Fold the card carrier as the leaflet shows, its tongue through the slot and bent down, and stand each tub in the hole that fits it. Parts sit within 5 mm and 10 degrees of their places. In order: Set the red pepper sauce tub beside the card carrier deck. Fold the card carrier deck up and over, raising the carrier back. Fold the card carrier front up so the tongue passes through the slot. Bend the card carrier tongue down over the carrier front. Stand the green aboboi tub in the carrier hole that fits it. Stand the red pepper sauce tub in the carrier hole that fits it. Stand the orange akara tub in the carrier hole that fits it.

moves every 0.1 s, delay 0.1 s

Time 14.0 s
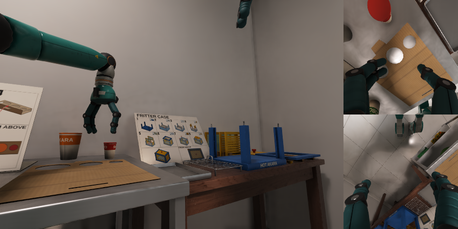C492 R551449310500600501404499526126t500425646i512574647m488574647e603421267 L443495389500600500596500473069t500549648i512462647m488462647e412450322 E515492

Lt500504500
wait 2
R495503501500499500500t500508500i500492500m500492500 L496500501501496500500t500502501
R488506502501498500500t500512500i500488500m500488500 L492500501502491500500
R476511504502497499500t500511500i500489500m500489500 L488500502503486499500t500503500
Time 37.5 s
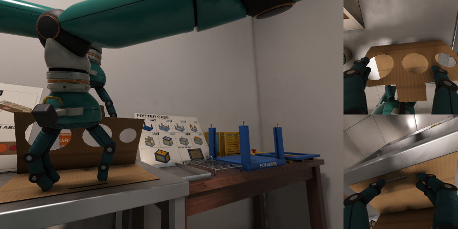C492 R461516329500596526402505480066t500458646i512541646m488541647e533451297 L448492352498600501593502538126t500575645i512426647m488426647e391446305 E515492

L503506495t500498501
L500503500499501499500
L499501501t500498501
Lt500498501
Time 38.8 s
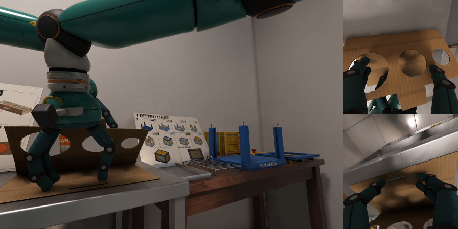C492 R461516329500596526402505480066t500458646i512541646m488541647e533451297 L452503347525596510590473535126t500572647i512426647m488426647e380453293 E515492

L499514505505507483500
L498513509504510488500t500501499
L496514513502513496500t500501499
L495517513500513504500t500501499
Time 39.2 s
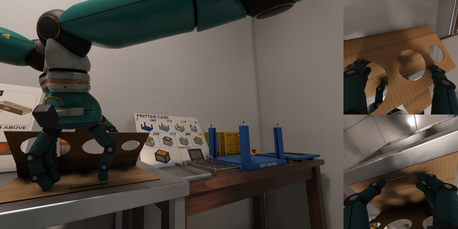C492 R461516330500596527402505481067t500458646i512543647m488541647e533451297 L452507349542590511587456523126t500574646i512426647m488426647e376455288 E515492

Ri500508501 L495522509498510511500
Ri500505501 L496523507498508511500
Ri500504501 L497517504499505508500t500499501
Ri500503501 L498515502500503503500t500498501
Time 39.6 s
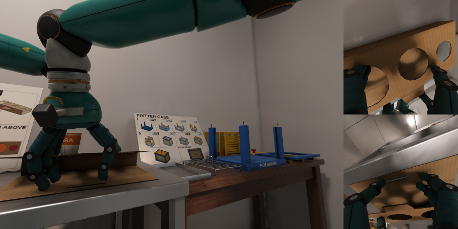C492 R461516330500596527402505481069t500458646i512547647m488541647e533451297 L451514351530595505594470514126t500575645i512428647m488427647e381454295 E515492

Ri500502501 L499517503500503499500i500498499
Ri500501501 L498518503500503497500t500498501i500497499
Ri500500502
Ri500498502
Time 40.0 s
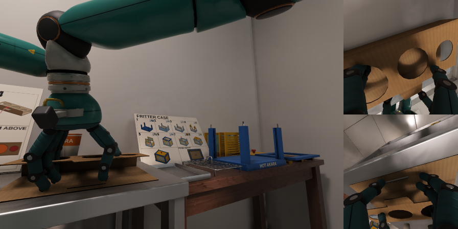C492 R461516330500596528402505482069t500458646i512547647m488541647e532451297 L451514352528596505595472514126t500574646i512427647m488426646e381454297 E515492

Ri500497502
Ri500496501 Li500497499
Ri500496501 L497515502500503496500
Ri500495501 L497510501500505498500
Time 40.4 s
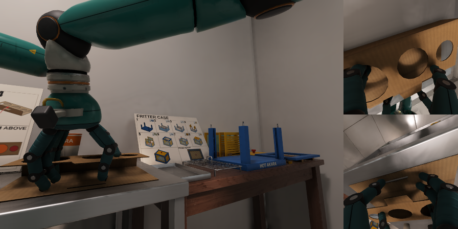C492 R461516330500596528402505482068t500458646i512546647m488541647e532451297 L451514352527596505595473514126t500574646i512427647m488427647e381454297 E515492

Ri500494501 L496508501500505499500i500496499
Ri500494501 L497506503500505498500i500497499m500497499
Ri500493502 L497508504m500496499
L497512504501503495500t500499500m500496499
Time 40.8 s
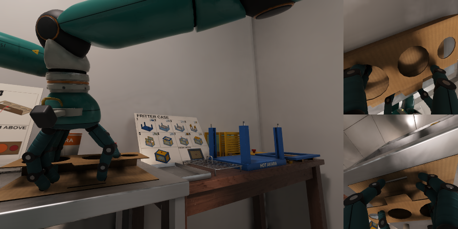C492 R461516330499596527402505482068t500458646i512545646m488541647e532451297 L451515351525597502596474510126t500574646i512425646m488428647e382454298 E515492

Ri500492502 L498514504501503495500i500499500m500496499
Ri500491501 L497515504m500496499
Li500501500
Ri500490501 Li500502500
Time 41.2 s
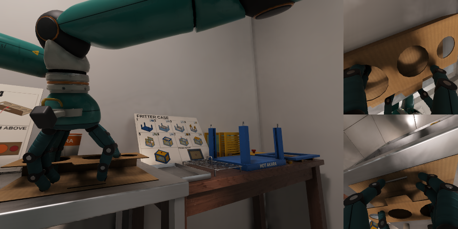C492 R460516330499596528402505482068t500458646i512545647m488541647e532451297 L451515352526597502596474510126t500574646i512423646m488427647e382454298 E515492

Ri500489501 Li500503501
R502508498i500489500 L497515503
R502503498i500488500 L498516503501502496500i500502501m500495499
R501497496498497495500i500487500 L498517503501501497500
R500490495496494496500i500490500 L499517503501501498500t500499501i500503501m500495498e499499498
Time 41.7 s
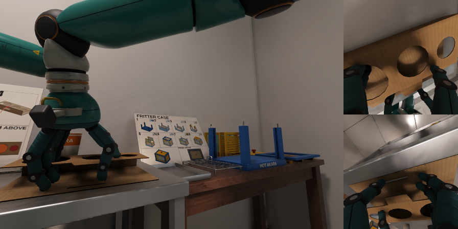C492 R461516329501596527402506482066t500458646i512541647m488541647e532451297 L451515351525597502596475510126t500574646i512425646m488427647e383454298 E515492

R498489493492492496500i500502500 L498518503501501498500
R498496489489490496500i500507500 L498517502501501497500
R497502486488488496500 L497517502500501497500m500497498
R497502486487488496500i500505500
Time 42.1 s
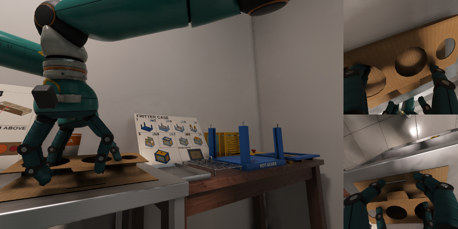C492 R461513324504599515406508467064t500458646i512538647m488541647e530452296 L451516352521598503597479512126t500573647i512425646m488425646e384453300 E515492

R497504488489490496500 Lt500501500m500498499
R497508493492493497500 Lt500501499i500503501
R498511497495496498500 Lt500501499i500503502
R499511500 Lt500501499
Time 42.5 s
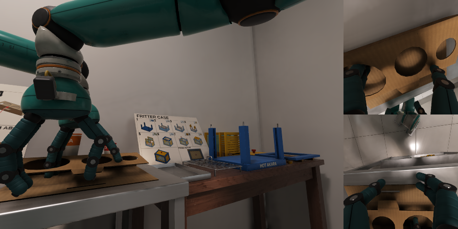C492 R460514318507600502411507454066t500458646i512541647m488541647e527455296 L452516352520598503597480512126t500574646i512426646m488425646e384453300 E515492

R499509502 Lm500499500
hold
R498502504
R497501506 Li500503501
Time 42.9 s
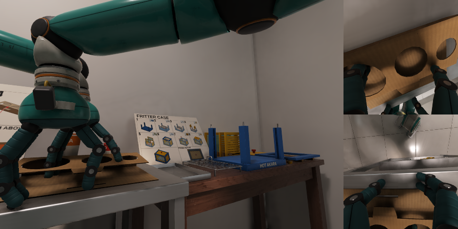C492 R460517318508600500412507453066t500458646i512541647m488541647e526457296 L452516352520598503597480512126t500574645i512426647m488425646e384453300 E515492

R496502507
R496502507
R497501506 Lm500499500
R498501504 Lm500499500
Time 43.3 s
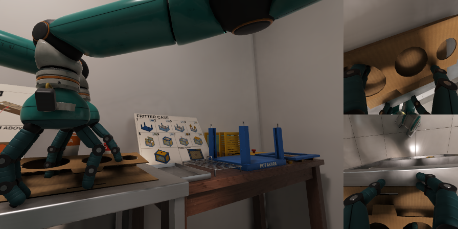C492 R459517320508600500412507453066t500458646i512541647m488541647e524458295 L452516352520598503597480512126t500575645i512426646m488425646e384453300 E515492

Lm500500501
Lt500499501m500501500
hold
R498501503
R498499504
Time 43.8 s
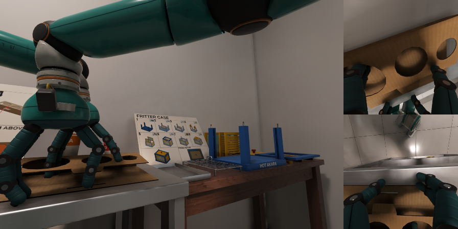C492 R459517320508600500412507453066t500458646i512541647m488541647e524458295 L451516352520598503597480512126t500574646i512426646m488425646e385453300 E515492

R498498504502500501500e501492499 L497515501500502494500i500503502
R498498504506500503500e510490502 Lm500501501
R499498503509501505500e515489505 L497515501i500504502
R500498502511501506500
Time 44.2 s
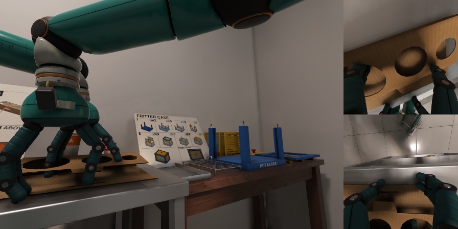C492 R459516320505600506412507453066t500458646i512541647m488541647e527454296 L451516352520598504597480511126t500574646i512425647m488425646e384453300 E515492

R500499501512501506500 Lt500500499m500502501
R500500501512501507500 Lt500501499m500503501
R500500501513501507500
R500500501514501508500 Li500505502m500503502
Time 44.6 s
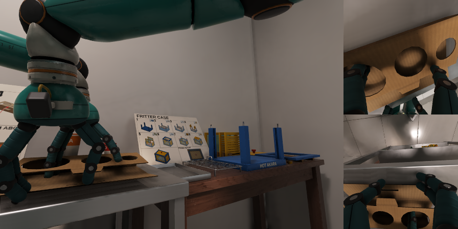C492 R459516320496597524412508454066t500458646i512541647m488542647e535449297 L451516352520598504597480511126t500575645i512425647m488425646e384453300 E515492

R500499501515501509500
R500498501515501509500 Lm500504502
R499496501513501507500e506486496
R498493503510501505500e502487495
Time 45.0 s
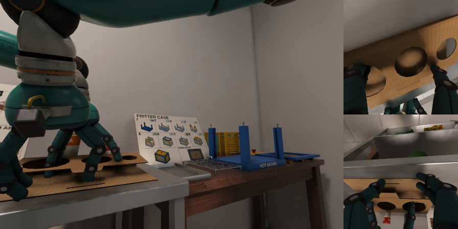C492 R459515320485588545410507457066t500458646i512541647m488542647e539443296 L451516352520598503597480511126t500575645i512425647m488425646e384453300 E515492

R497491504506500502500 Li500505502
R497492506 Lt500499501m500504502
R497494506
R498498504500501500500 Li500506501m500505502
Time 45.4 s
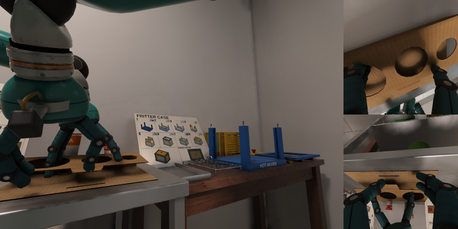C492 R458510321483584552410508457066t500458646i512541647m488542647e539441295 L451516352520598503597480511126t500575646i512426647m488425646e384453300 E515492

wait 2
L498514500
Li500504502
R499501502 Li500503502m500505502
R498502503
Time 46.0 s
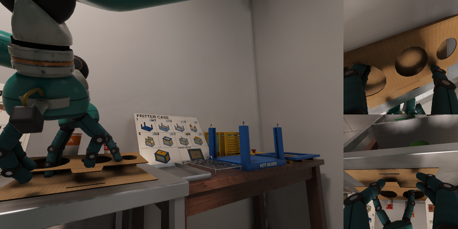C492 R458510322483583553409508458066t500458646i512541647m488542647e539441295 L451516352520598503597480511126t500575646i512427646m488425646e384453300 E515492

R498502504 Lm500506502
R499502503
Lt500500499i500502501
hold
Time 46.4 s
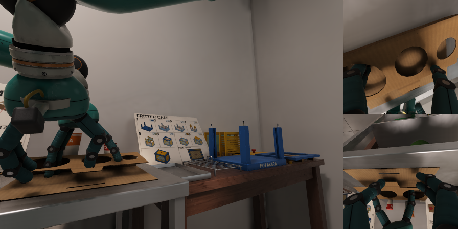C492 R458510322483583553409508458066t500458646i512541647m488542647e539441295 L451516352520598503597480511126t500575646i512427647m488425646e384453300 E515492

hold
Li500501501
hold
R499501501497500499500 Lt500499501m500507502
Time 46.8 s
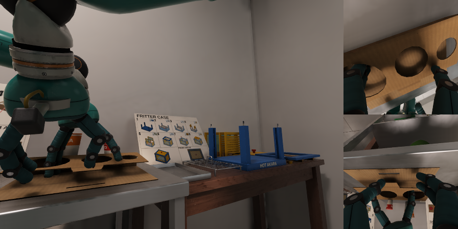C492 R458510322483583553409508458066t500458646i512541647m488542647e539441295 L451516352520598504597480511126t500575645i512427647m488425646e384453300 E515492

R499502501494500497500 Lt500498501
R500503501490499495500 Lt500498502
R500503500487499493500 Li500500501
R500503499485500492500 Lt500497501
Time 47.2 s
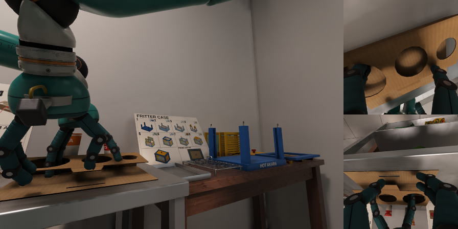C492 R458511322489591540410508457066t500458646i512541647m488542647e537444296 L451516352520598504597480511126t500574646i512427647m488426646e384453300 E515492

R500504499485500493500 Lt500498501i500499500m500506503
R500504500485500493500 L497515501i500500499
R500504500485500493500 Lt500499500
R500504500485500492500
